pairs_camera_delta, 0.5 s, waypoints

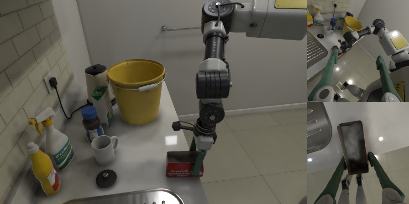R 151 226 732, -10 83 55, 1 -55 83, 66. L 314 -93 289, -33 1 94, 72 -64 26, 124. Camera 647, -4 -83 -55

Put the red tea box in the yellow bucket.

R: position x=+0 y=+0 z=+0 grip=-12 | L: position x=+0 y=+0 z=+0
